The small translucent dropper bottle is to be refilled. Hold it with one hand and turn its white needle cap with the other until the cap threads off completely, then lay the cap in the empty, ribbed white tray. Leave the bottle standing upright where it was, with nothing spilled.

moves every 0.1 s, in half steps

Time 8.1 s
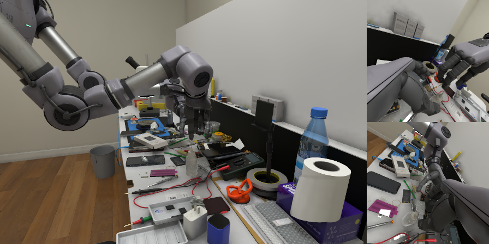C516 R508557413500600500512500599047t515516624i523577626m505577625r489540566l473537560e432529376 L511564429488550414401500514072t515497624i524410626m505410625r489460566l473463560e416523455

hold
hold
hold
L500502500
L500502500t500498500m500501500
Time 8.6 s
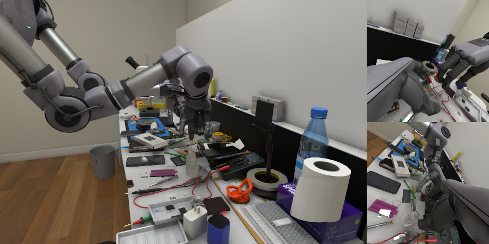C516 R508558413500600500512500599047t515516624i523577626m505577625r489540566l473537560e432530376 L511564429488550414401500514072t515497624i524410626m505410625r489460566l473463560e416525455

L499522490t500495500i500504500m500504500
L496550476t500494500m500505500
L492568463t500495500i500504500m500505500
L490568459t500496500i500505500m500505500
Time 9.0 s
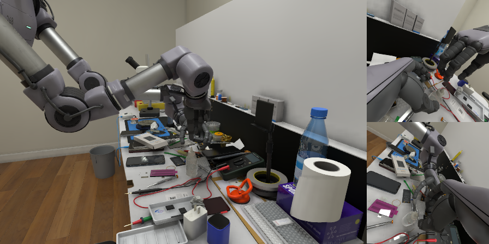C516 R508558413500600500512500599047t515516624i523577626m505577625r489540566l473537560e432530376 L510573425488550414401500514062t515491624i524414626m505414625r489460566l473463560e417524455

L492554460t500492500r500500499
L493540462t500500501i500500499m500501500r500500499
L496526467t500501500i500501500r500500501
L497518475t500502500m500501500r500500501
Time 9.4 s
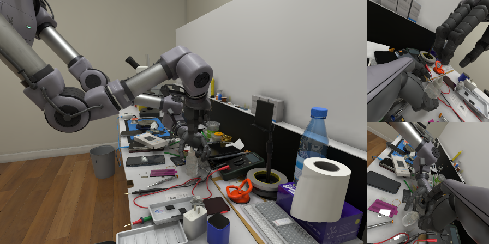C516 R508558413500600500512500599047t515516624i523577626m505577625r489540566l473537560e432530376 L509581418488550414401500514056t515488625i524417625m505417625r489460566l473463560e420522453

L499512484m500501500
hold
hold
hold
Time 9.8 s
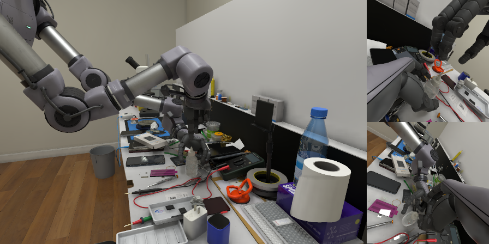C516 R508558413500600500512500599047t515516624i523577626m505577625r489540566l473537560e432530376 L509583416488550414401500514056t515489625i524418625m505418625r489460567l473463560e420521452

Li500501500m500501500
Lt500496500i500504500m500504500
Lt500495500i500505500m500505500
Lt500495500i500505500m500505500
Lt500496500i500505500m500505500
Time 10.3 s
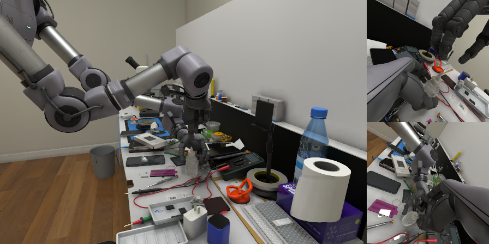C516 R508558413500600500512500599047t515516624i523577626m505577625r489540566l473537560e432530376 L509583416488550414401500514046t515484625i523424626m505424625r489460567l473463560e420521452

Lt500496500i500505500m500505500
Lt500496500i499505500m500505500
Lt500496500i499505500m500505500
Lt500495500i499505500m500505500
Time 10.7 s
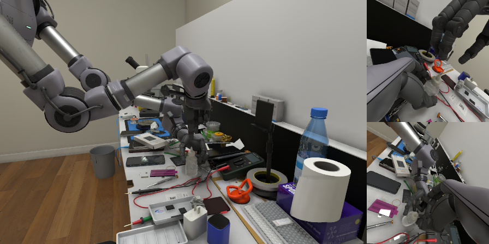C516 R508558413500600500512500599047t515516624i523577626m505577625r489540566l473537560e432530376 L509583416488550414401500514037t515481625i523429626m505429626r489460567l473463560e420521452

Lt500497500i500502500m500501500
Lt502478494i499510497m500509496r500500498l500500498
Lt504460485i498519494m500518492r500500497
Lt506452478i498525491m500523490r500500497l500500497
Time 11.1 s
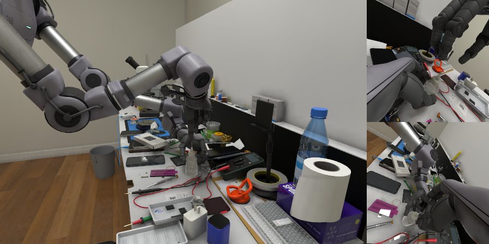C516 R508558413500600500512500599047t515516624i523577626m505577625r489540566l473537560e432530376 L509583416488550414401500514032t515477624i523430625m505431625r489460564l473463558e420521452

L497504500r500500497
L496508501t506453478i498527490m500525489r500500497l500500498
L493514501r500500497l500500498
L492518503r500500497l500500498
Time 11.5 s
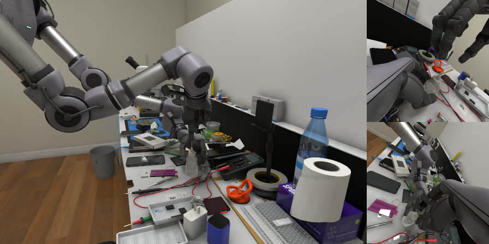C516 R509558413500600500512500599047t515516624i523577626m505577625r489540566l473537560e432530376 L509583416488550414401501514032t516477624i523430625m505431625r489460560l473463555e421521452

L492518503
L490518501t505453477m500524490r500499497l500499498
hold
hold
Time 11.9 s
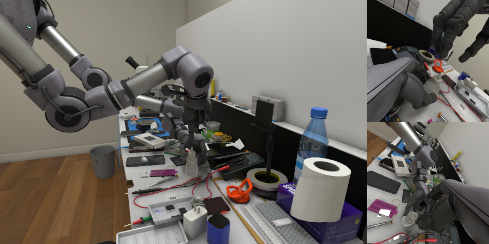C516 R509558413500600500512500599047t515516624i523577626m505577625r489540566l473537560e432530376 L509584416488549414401501514031t517477624i523430625m505431625r488459557l473462553e421521453

R497526503500504500500t500503500i500497499m500498500 Lr500499499l500499498
R496552504500508500500t500506500i499494499m500495500
R493562504500512500500
R494552503500514500500t500504500i500496500m500495500 Lr500499499l500499499
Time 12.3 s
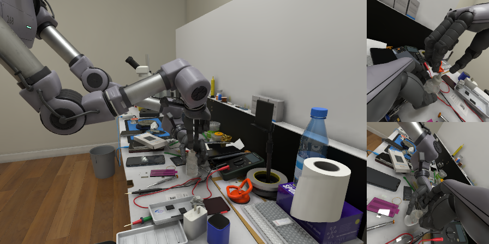C516 R508567414500600500518500598036t515521624i523572625m505573625r489540566l473537560e430531376 L509584416489550414401501514031t517477624i523430625m505431625r488458557l472461551e421521453

R496542501500516500500t500505499i500499500m500498499
R496536501500516500500t501519495i499492498m500491497r500500498l500500498
R496526501500516500500t500501500i500499500m500499500r500499500l500501500
R497520500499512499500t500507499i500496500m500496500r500500499l500500499
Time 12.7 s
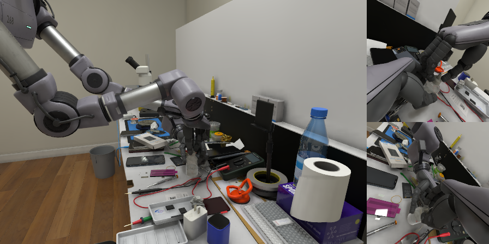C516 R508573414500600500529500596023t516529623i522568624m505568624r489540565l473538559e426533376 L509584416489550414401501514031t517477624i523430625m505431625r488457556l472460550e421521453

R496514501500506500500t499491503i500504502m500504502r500500501l500500501
Rt499492502
Rt500492501m500503501
Rt500498500
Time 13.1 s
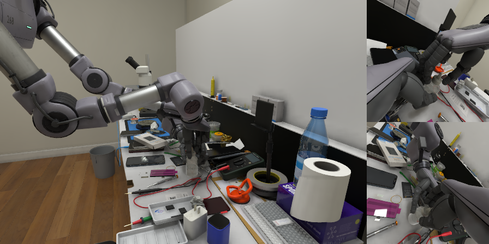C516 R508575414500600500531500595035t515521625i523571626m505570625r489540566l473538559e425533376 L509584416489550414401501514031t517477624i523430625m505431625r488457556l472460550e421521453

Rt500501500
Rt500502500
hold
R494502500
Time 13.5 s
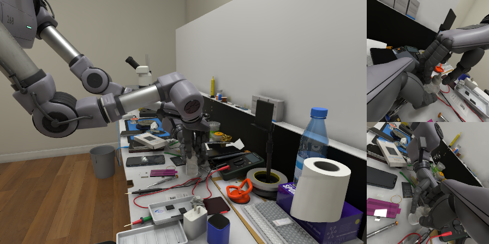C516 R508575414500600500531500595033t515522625i523571626m505570625r489540566l473538559e425533376 L509584416489550414401501514031t517477624i523430625m505431625r488457556l472460550e421521453

hold
hold
hold
R499500499t500503500i500496500m500498500
